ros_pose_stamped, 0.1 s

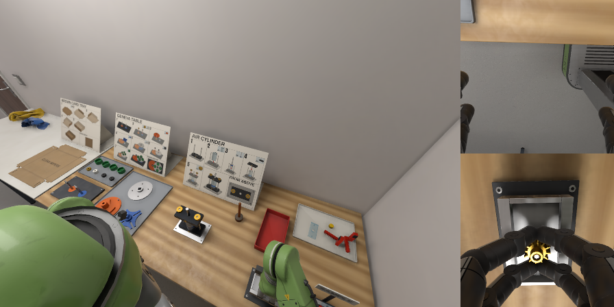R 292 -25 55, 0 0 -100, -100 0 0, 0, tips 19 -6 146, 18 6 146, -18 7 146, -18 -7 146. L 153 445 170, 0 0 -100, 0 -100 0, 126, tips 18 74 147, 18 -74 147, -18 -74 147, -18 74 147. Base. Camera 108 34 783, 69 30 -66, 40 -92 0
right_pose: {position: {x: 0.2918, y: -0.0248, z: 0.0547}, orientation: {x: 0.708, y: -0.707, z: 0.001, w: 0.001}}
right_gripper: {position: 0.0000}
right_thumb: {thumb_x: 0.0191, thumb_y: -0.0061, thumb_z: 0.1463}
right_index: {index_x: 0.0184, index_y: 0.0064, index_z: 0.1463}
right_middle: {middle_x: -0.0184, middle_y: 0.0069, middle_z: 0.1459}
right_ring: {ring_x: -0.0184, ring_y: -0.0067, ring_z: 0.1457}
left_pose: {position: {x: 0.1525, y: 0.4445, z: 0.1697}, orientation: {x: -1.000, y: 0.000, z: 0.000, w: 0.000}}
left_gripper: {position: 0.1261}
left_thumb: {thumb_x: 0.0184, thumb_y: 0.0740, thumb_z: 0.1466}
left_index: {index_x: 0.0184, index_y: -0.0741, index_z: 0.1465}
left_middle: {middle_x: -0.0184, middle_y: -0.0741, middle_z: 0.1465}
left_ring: {ring_x: -0.0184, ring_y: 0.0741, ring_z: 0.1465}
base: {forward: 0.0000, left: 0.0000, turn_left: 0.000}

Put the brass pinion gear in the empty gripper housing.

right_pose: {position: {x: 0.2913, y: -0.0248, z: 0.0462}, orientation: {x: 0.708, y: -0.707, z: 0.001, w: 0.000}}
right_thumb: {thumb_x: 0.0186, thumb_y: -0.0006, thumb_z: 0.1438}
right_index: {index_x: 0.0184, index_y: -0.0012, index_z: 0.1432}
right_middle: {middle_x: -0.0184, middle_y: -0.0007, middle_z: 0.1425}
right_ring: {ring_x: -0.0184, ring_y: 0.0000, ring_z: 0.1429}
left_pose: {position: {x: 0.1523, y: 0.4447, z: 0.1696}, orientation: {x: -1.000, y: 0.000, z: 0.000, w: 0.001}}
